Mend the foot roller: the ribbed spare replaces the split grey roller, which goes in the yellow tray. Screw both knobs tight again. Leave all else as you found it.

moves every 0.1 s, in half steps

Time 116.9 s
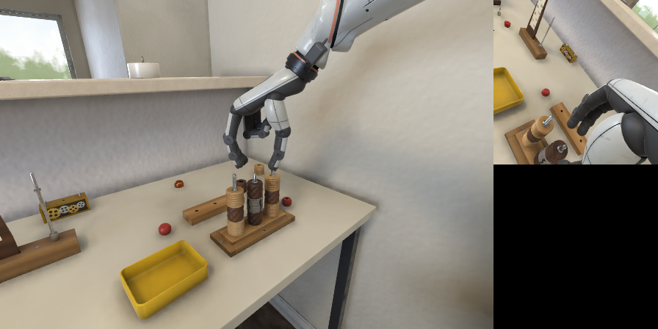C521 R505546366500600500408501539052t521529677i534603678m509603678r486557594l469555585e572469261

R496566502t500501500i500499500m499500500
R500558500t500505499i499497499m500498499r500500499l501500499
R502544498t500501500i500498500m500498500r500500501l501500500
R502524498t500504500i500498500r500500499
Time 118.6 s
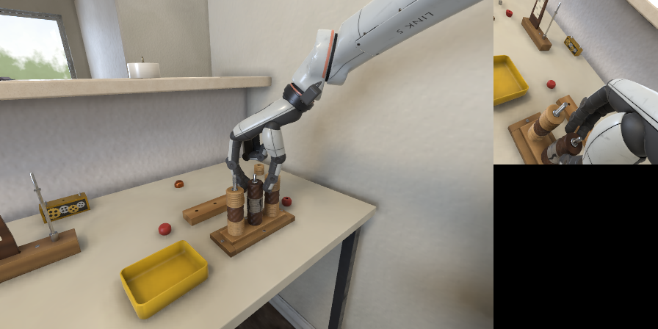C521 R504560366500600500408500539033t522538677i534592678m509593678r486557593l470556585e571469264

Rt501518495i499494497m500491497
R502494500t501513497i499495499m500493498r500500496l501501496
R502480500r500500496l501501496
R500466498i499494499r500500496
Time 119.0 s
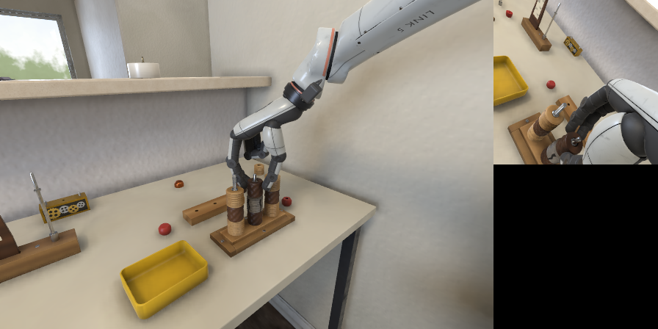C521 R504559366500600500408500539030t522541676i534592678m509592678r486557589l470556580e571469264

R500452498r500501496l500501497
R502442500r499501496l500501497
R504424503
R508414513r499501496l500501497
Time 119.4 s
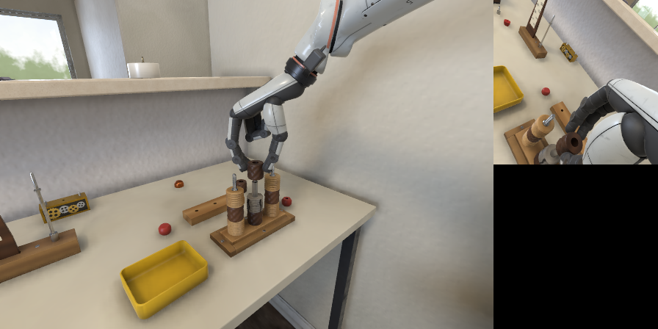C521 R504546366500600500408500539030t522540676i534592678m509592678r486557583l470558575e572469262

R518432544t501513497m499492497l500501497
R528466577t501515496i499493498m499491497r500502498
R534504592t502517496i499492498m499490497r500502499l500501499
R534530594t502518495i499491497m500490496r500502499
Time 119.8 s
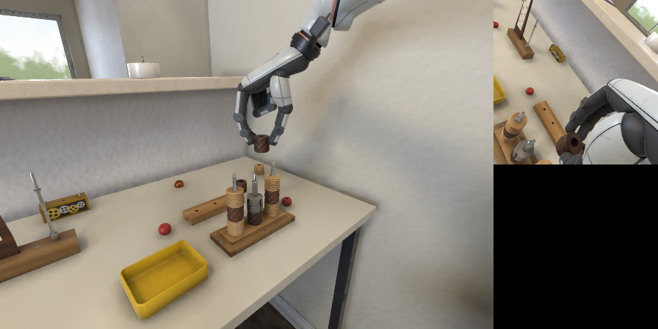C521 R509537380500600500408500539030t522541676i534592678m508592678r486559580l469559573e568470273

R534544592r499502499
R534550590
R533558584
R530566579
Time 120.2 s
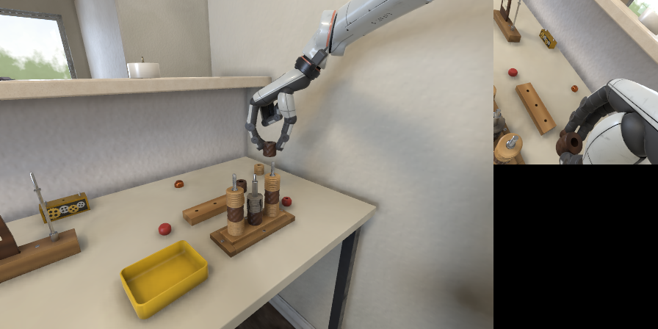C521 R516547400500600499408501539029t522541676i534591677m509591677r485561580l469560572e566474291

R525578565
R521590552
R515600534
R509600521
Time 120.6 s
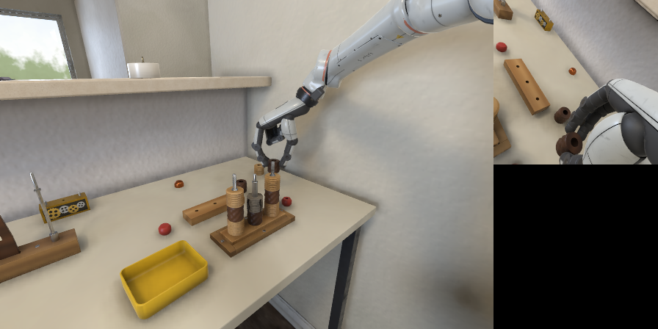C521 R521566412500600498408501539029t522541676i534591677m509591677r485561580l469560572e566479305

R503588508
R502572502
R502548498
R500530498
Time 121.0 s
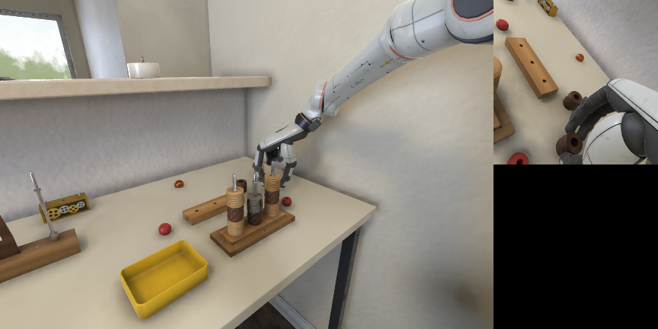C521 R521581413500600499408501539029t522541676i534591677m509591677r485561580l469560572e565482310

R499512496
hold
R500502498
hold
Rt501514497i499494499m500494499
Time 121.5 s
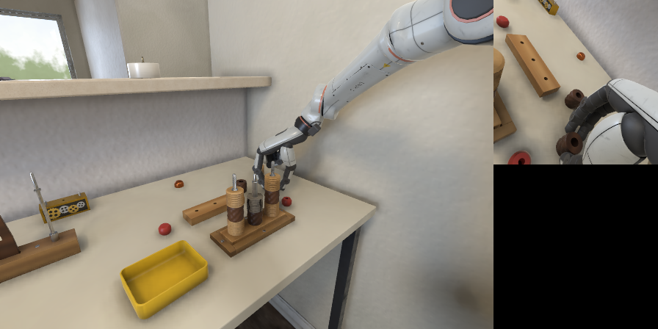C521 R521584413500600500408500539029t522541676i534591677m509591677r485561580l469560572e565482310

Rt500505499i499498499m500498499
R502500498t500499500i500501500m500501500
Rt500499500i500501500
R502498498t500498500i500502500m500502500
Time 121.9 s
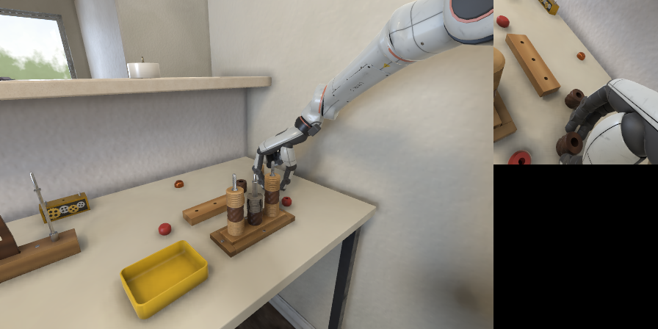C521 R521584413500600500408500539033t521538676i534593677m509593677r485561580l469560572e565482310

R500486498t500498500i500502500m500502500
R500468498t500494500i500506500m500507500r500499502l500499502
R499450496i500506500m500507500r500498506l500500504
R499436494r500498505l500498505
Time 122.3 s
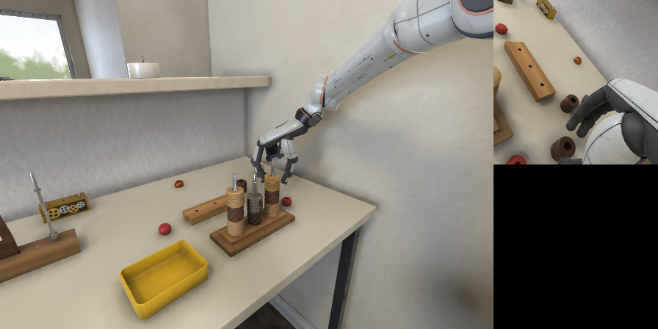C521 R521576413500600500408500539045t521533676i534599677m509600677r485559584l468559575e566481308

R498420486i499502500r500498509l502497508
R495408476
R489408459r500499507l501500504
R483418446i500501500r500500503l500500503
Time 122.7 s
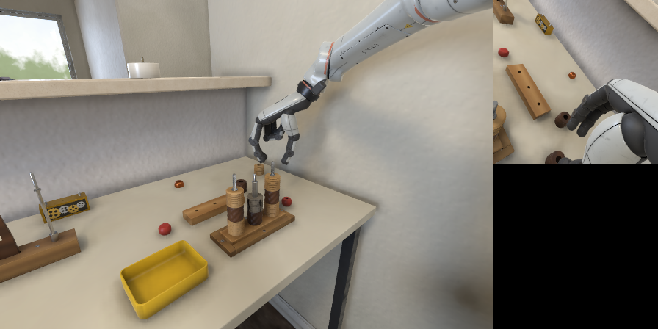C521 R519557407500600500408500539046t521532676i533600677m509601677r486557592l469556582e566477299

R479428432r500500502
R478438424
R475446416l501499501
R473452413
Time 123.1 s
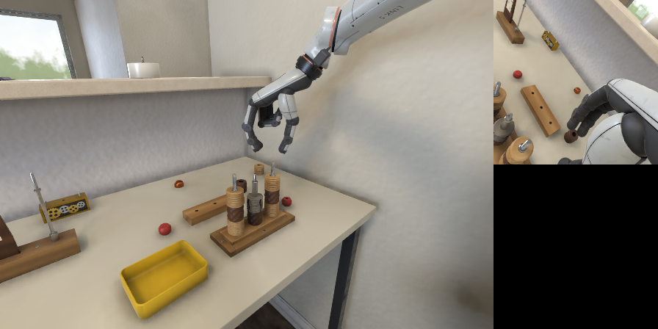C521 R514544390500600501408500539047t521532676i533601677m509601677r486557593l470555585e567471283

R472456411
R472460411
R475474413
R475490418
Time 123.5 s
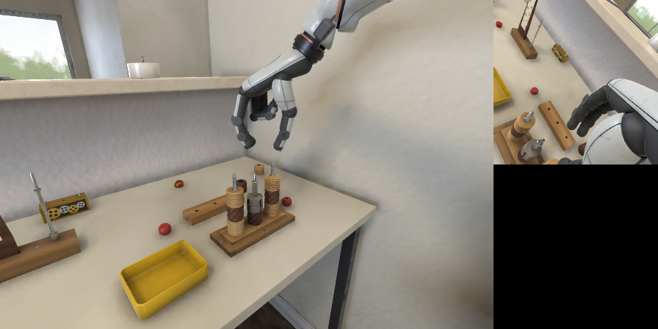C521 R508537371500600501408500539047t521532676i533601677m509601677r486557594l470555585e570469266

R483514444
R490528471
R496524488
hold
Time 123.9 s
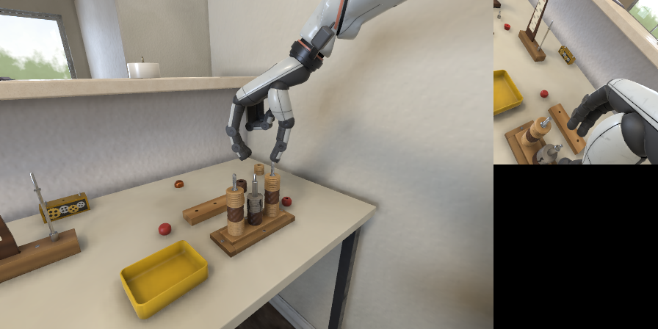C521 R506541365500600500408500539047t521532676i533601677m509601677r486557594l470555585e572469259

R502500500
hold
R500502500
R493520505t500504500m500499500l500500499
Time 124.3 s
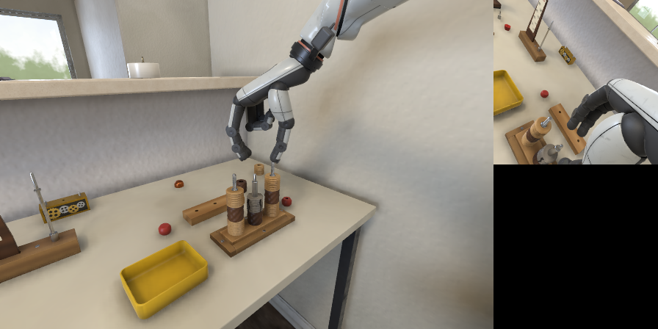C521 R506542365500600500408500539047t521532676i533601677m509601677r486557594l470555585e572469260

R485542508t500501500l500501500
R489562506t500505499i500499500m500498499l500500499
R496572502t500498500m500500501l501500500
R502576500i500499501
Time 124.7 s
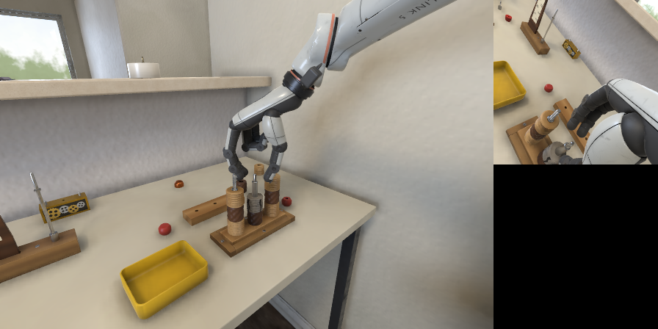C521 R504556366501600499408501539043t521535676i533600677m509600678r486557593l470555584e571469263

R502574500t500497501m500501501
R502562500
R502546500
R502524500
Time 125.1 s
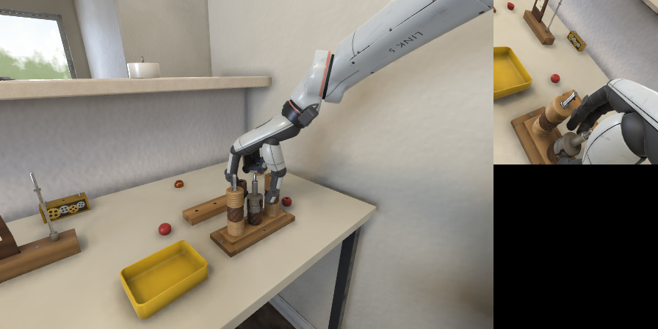C521 R504569366500600499408501539046t521533677i533600678m509600678r486557594l470555584e570469267

hold
hold
R500498498
hold
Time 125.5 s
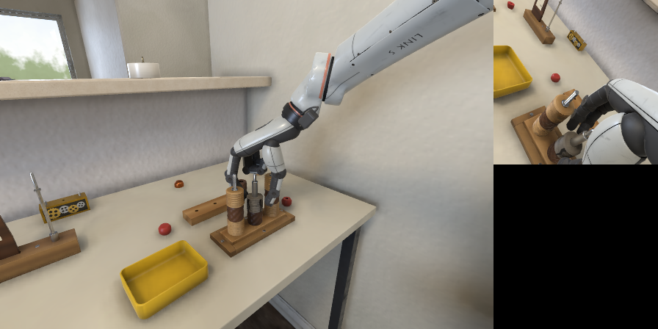C521 R504569366500600500408500539046t521533677i533600678m509600678r486557594l470555584e570469267

hold
hold
R500498498
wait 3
Rt500506500i500494500m500494500
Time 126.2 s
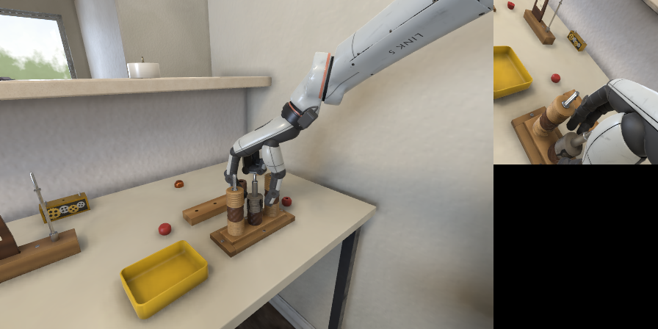C521 R504569366500600500408500539045t521533677i533599678m509600678r486557594l470555584e570469267

hold
Ri500494500m500494500
Rt500505500i500494500m500494500
Ri500494500m500494500
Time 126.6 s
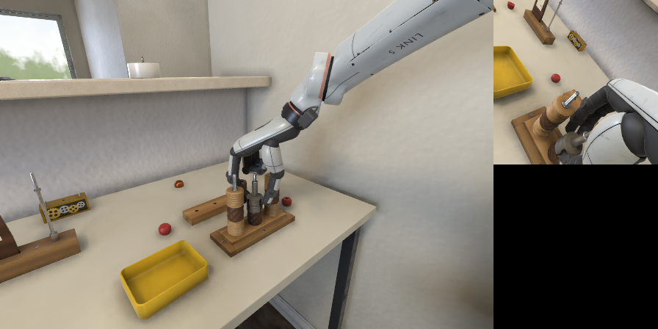C521 R504569366500600500408500539033t521538677i534593679m509593678r486557594l470555584e570469267

Rt500501499i500498499m500499499
Rt501509498i499496498m500497498r500500499l500500499
Rt501517496i499493498m500494497r500500496l500500496
Rt502522494i499490497m500491496l501500496
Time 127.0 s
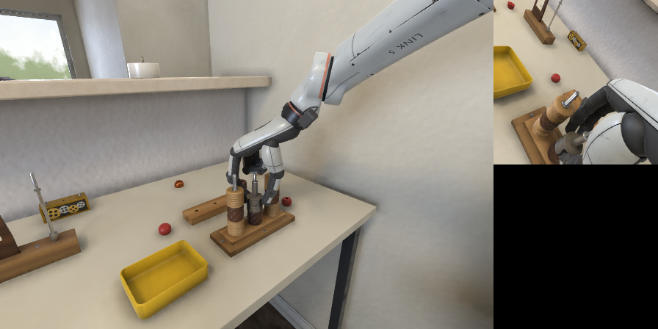C521 R504569366500600500408500539030t521540677i534591678m509592678r486557591l470556582e570469267

Rt502520494r500500496l501501496
R502490500t502520495i498489497m499490497r500500496l501501496
R502474500r500501496
R502458500r500501496l500501497
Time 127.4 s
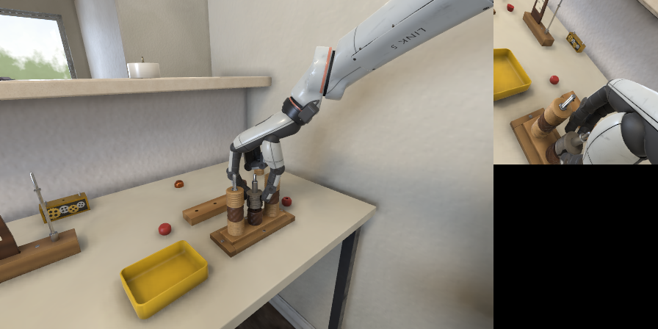C521 R504565366500600500408500539029t521541676i534591678m508591678r486557586l470557577e570469266

R500448500t503520495r500501496l500501497
R500434500
R500416498r500501496l500501497
R495406493500496500500
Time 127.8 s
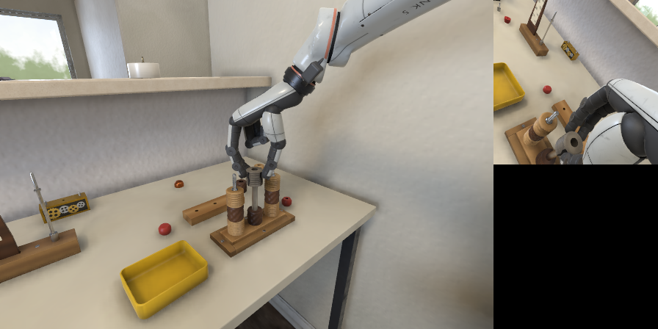C521 R504549366500600500408500539029t521541676i534591678m508591678r486558582l469558574e571469262

R482408482500490500500
R461428467498482500500r499502498l500501499
R437460448498474500500
R423490437498468500500
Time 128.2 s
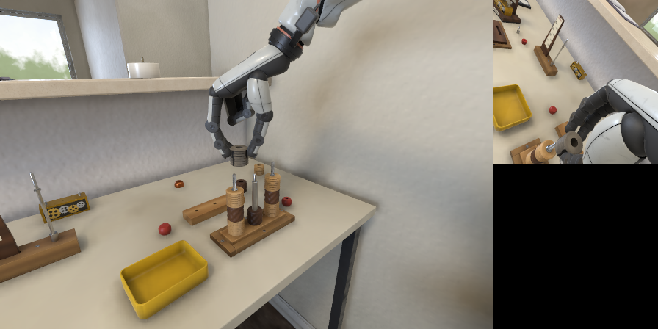C521 R493537357500600500403500524029t521541676i534591678m508591678r486560580l469559572e572469261

R423504435498464500500
R425510435498464500500
R427512437498464502500
R428518441498464502500
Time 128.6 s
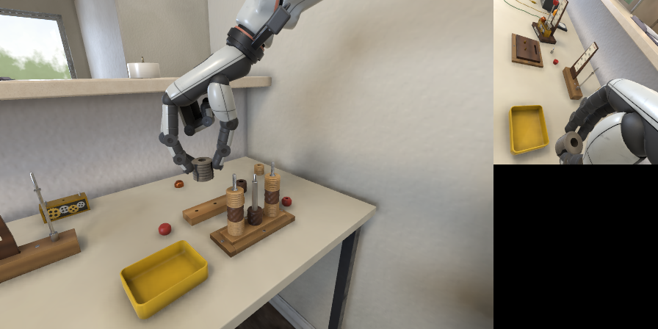C521 R477539343501600500400501496029t521541676i534591678m508591678r485560580l469559572e570469265

R430528442498466502500
R434544444498464502500
R443560451499464504500
R457576463499468504500
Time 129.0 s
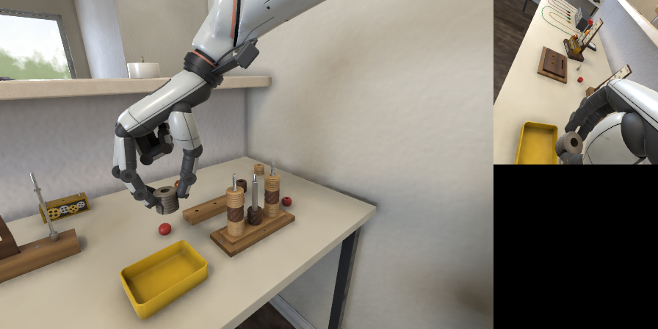C521 R463549332501600501405501470029t521541676i534591678m508591678r485560580l469559572e564470271

R471588476498472502500
R484584486498476502500
R496568497498484502500
R502542500498490502500
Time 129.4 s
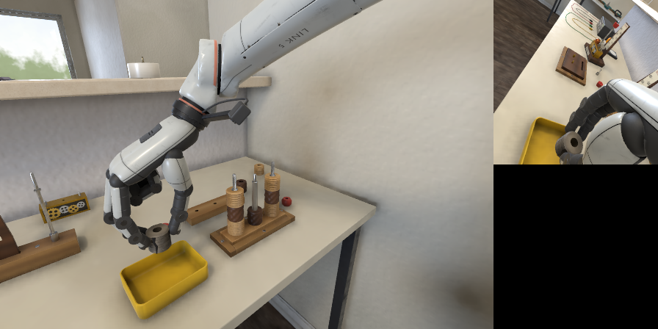C521 R460566329500600500411500455029t521541676i534591678m508591678r485560580l469559572e557471278

hold
hold
R502498500
hold
hold
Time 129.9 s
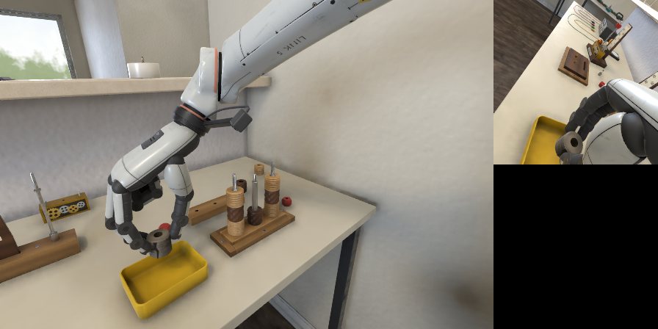C521 R460567329500600499411500454029t521541676i534591678m508591678r485560580l469559572e556472279

hold
R504498499
hold
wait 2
R505520491
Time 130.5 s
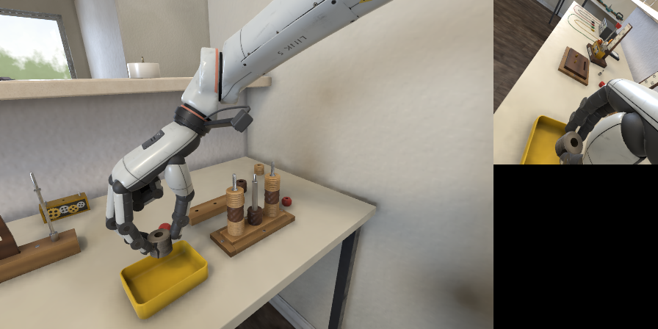C521 R460567329500600499411500455029t521541676i534591678m508591678r485560580l469559572e556472279

R506546485502498500500
R504560487
R503558496t504520495i498488497r500501499
R502546500
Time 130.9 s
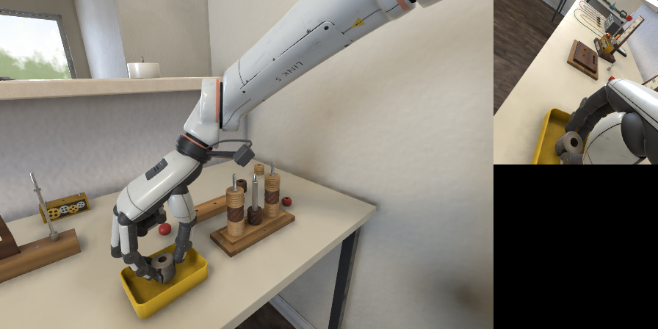C521 R461580327501600500411500454029t522541677i534591678m508591678r486560579l469559572e554472280

R502528500
R502510500
R502502500
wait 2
R502500500t501510497i499494498m500496498
Rt500499500i500499500m500499500
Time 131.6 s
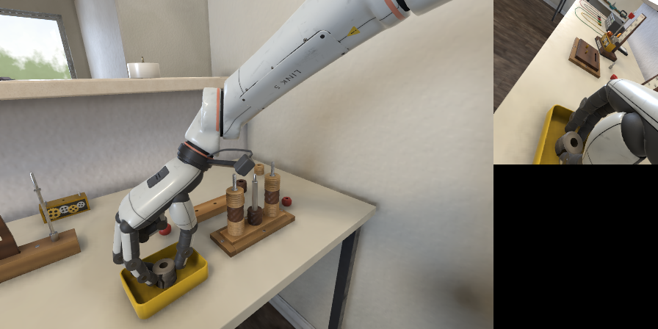C521 R461582327500600500411500454030t522540677i534591678m508591678r486561579l469559572e553473281

Ri500501500m500501500
R502496500t500499500i500502500m500502500
R502484498t500499500i500503500m500503500
R502468500t500498500i500503500m500503500
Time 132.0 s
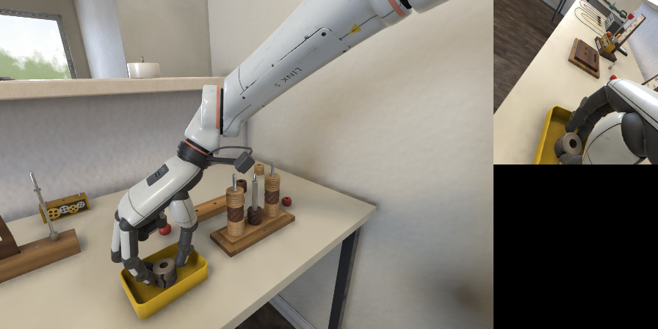C521 R461580327500600500411500454034t522538677i534594678m508593678r486561579l469559572e554472281

R502446500t500493500i500508500m500507500r500500504l501498504
R502428500500502500500t500495500i500506500r500498505l500498504
R502412500500510500500m501504500r500497510l501497508
R505402505498516500500r500499506l500499505
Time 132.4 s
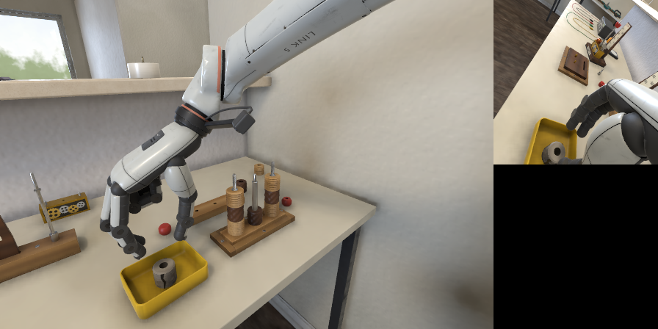C521 R461567327500600500410500457046t522533677i534600678m508600678r486558585l469557577e558471276

R513400521498520500500r500500505l501500504
R521410540500522500500r500500503l501500502
R530436563500522498500m500501500r500500503l501500502
R537466582500524498500r500500503l500500502
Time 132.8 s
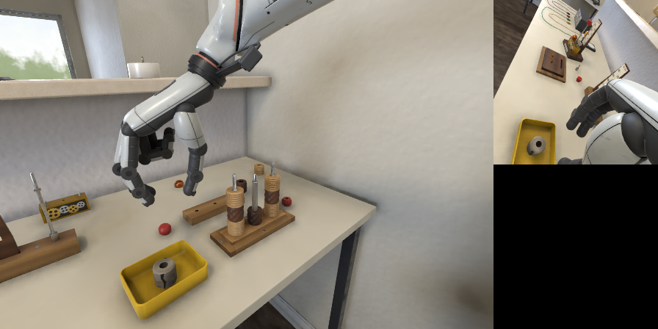C521 R466547338500600500403500474046t522532677i534600679m509600678r486558591l469556582e563470273

R540496594500526500500r500499502l500500502
R543512595500528500500r500499502
R545522597500528500500l501499501
R543524595502528500500l501499501
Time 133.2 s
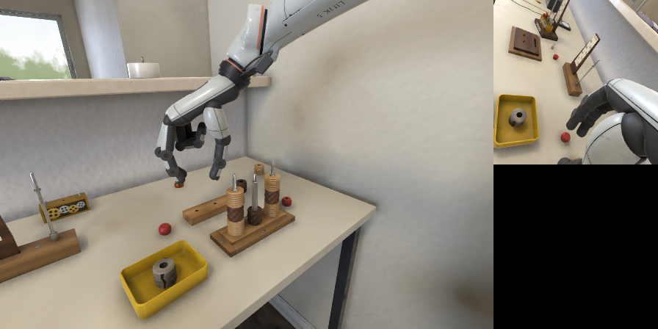C521 R474549356499600499400499492047t522532677i534600679m509600678r486557593l469556584e561471279

R543526595502530498500
R542524593502530498500
R545524595504530499500
R545524595504532499500
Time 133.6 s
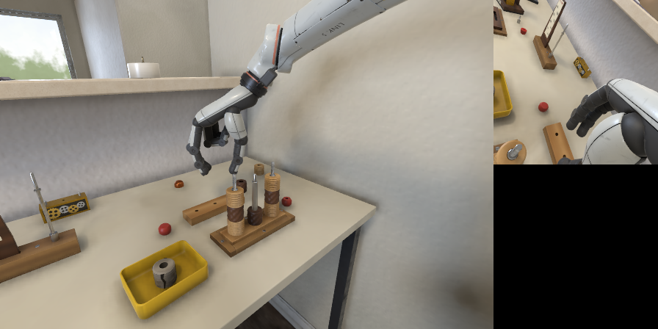C521 R484555380500600499402500518047t522532677i534600679m509600678r486557594l470555585e560473286

R542524593502532500500
R542524593502530500500
R542524593504530499500
R543524595504530499500
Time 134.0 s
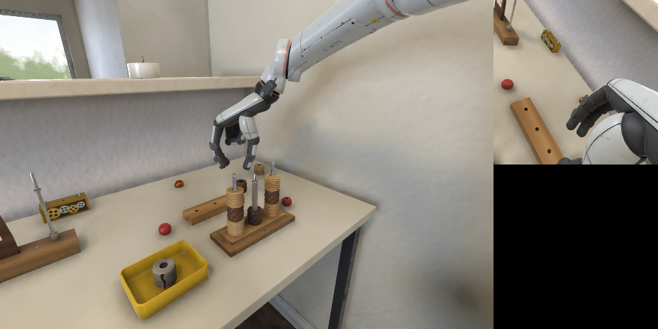C521 R493560400500600499408500540047t522532677i534600679m509600678r486557594l470555585e559476296

R542524593504528499500
R542524593504528499500
R542524593504528499500
R542524593502526500500
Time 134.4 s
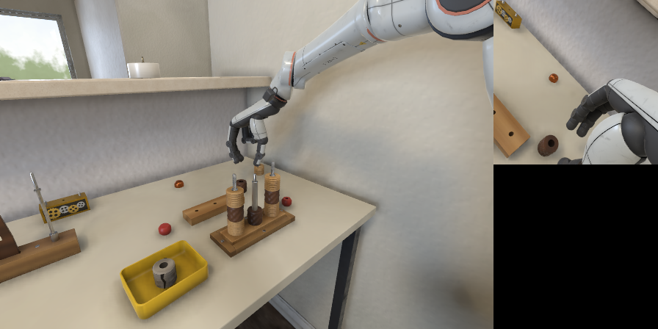C521 R501565421500600499419500558047t522532677i534600679m509600678r486557594l470555585e559481307

R542524593502524500500
R542524593504524499500
R540522590504522499500
R539520584504518499500
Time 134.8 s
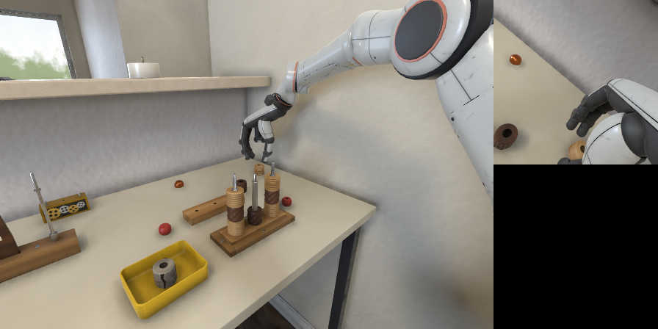C521 R509569439499600499429501570047t522532677i534600679m509600678r486557594l470555585e559490320

R531518569504514499500
R520514548504508499500
R511506525504504499500
hold
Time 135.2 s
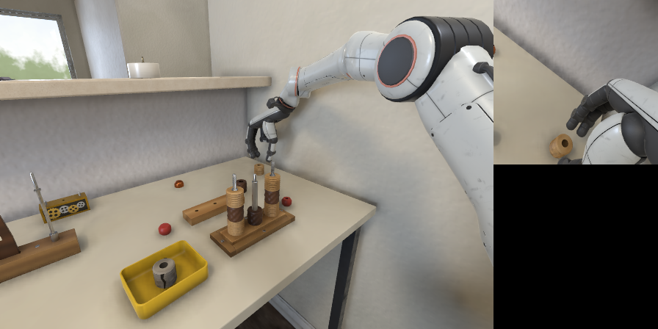C521 R514572451499600499434500575047t522532677i534600679m509600678r486557594l470555585e559498328

hold
hold
R500500498
hold
R500500498
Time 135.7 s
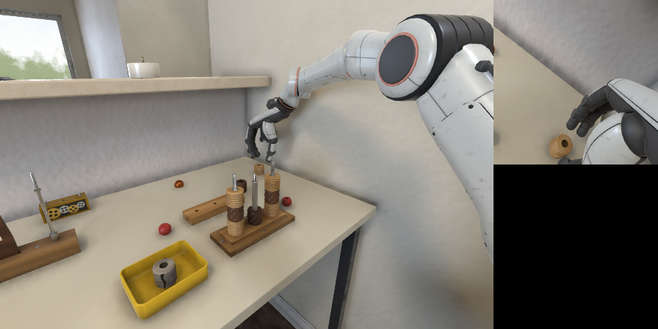C521 R514572451500600500434499575047t522532677i534600679m509600678r486557594l470555585e559497328

hold
hold
hold
R493520507
R486542516500500498500
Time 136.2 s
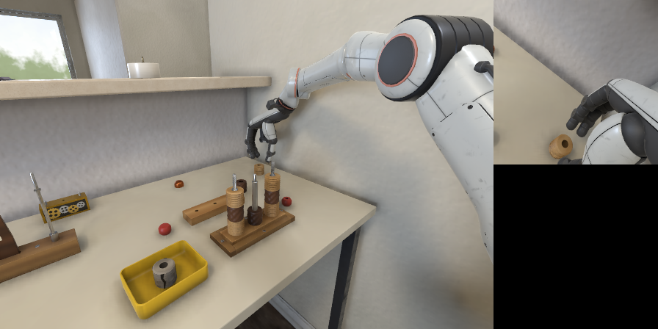C521 R514572451500600500434499575047t522532677i534600679m509600678r486557594l470555585e559498329

R490552513
R497544504
R502524498
hold
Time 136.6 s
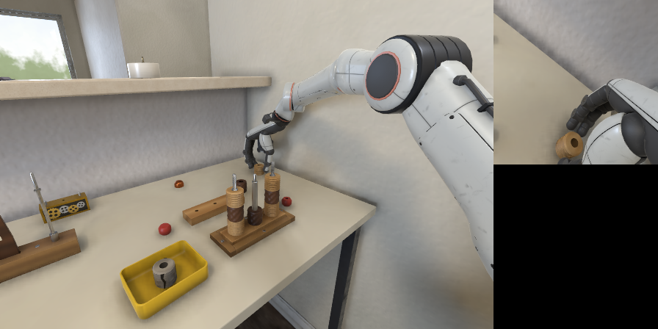C521 R512584453501600500434501575047t522532677i534600679m509600678r486557594l470555585e557502332

hold
hold
Rt500503500i499495500m500497500
Rt500505500i499493500m500495500
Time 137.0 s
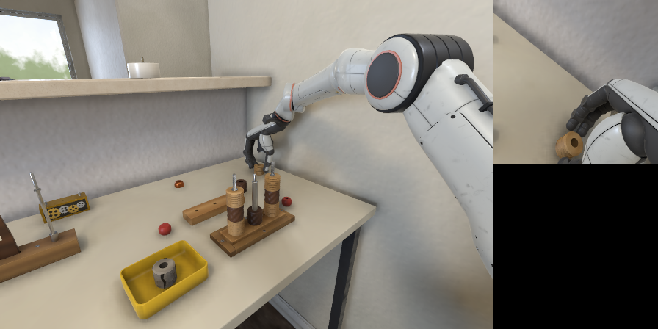C521 R512583453500600500434500575043t522534677i534598679m509599678r486557594l470555585e558502332

Rt500505500i500493500m500495500
Rt500505500i500493500m500495500
Rt500504500i500493500m500495500
Rt499504500i500493499m500495500
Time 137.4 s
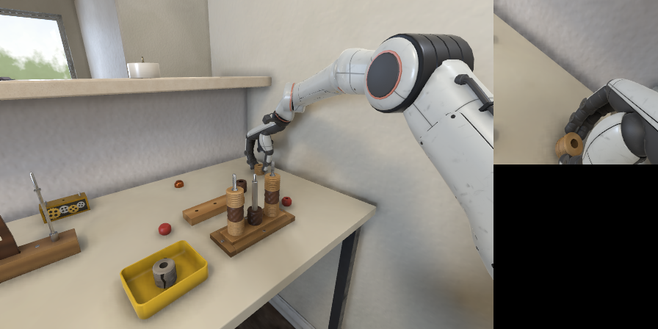C521 R512583453500600500434500575032t522538677i534590679m509593678r486557594l470555585e558502332

Rt500499500i500499499m500495500
Rt500505499i499496499m500499499
Rt502514497i499493498m500496498r500500497l500501497
Rt502518496i499491498m500495498r500500496l501501496
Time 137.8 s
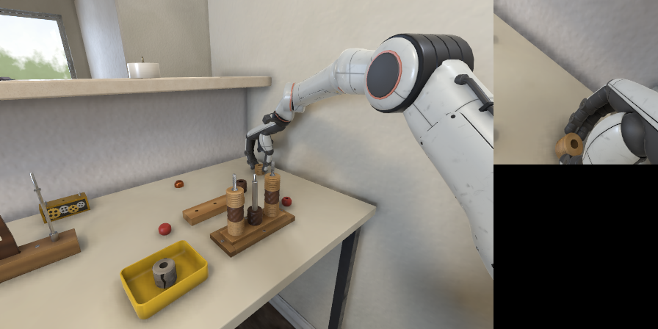C521 R512583453500600500434500575030t521539677i534589678m509591678r486557592l470556583e558502332

R500494498t502516496r500500496
R499470494i498490497m499494498r500500496l501501496
R500444486500498500500r500500496
R497426462500494500500t502516496i498489497m500493497r500501496l501501497
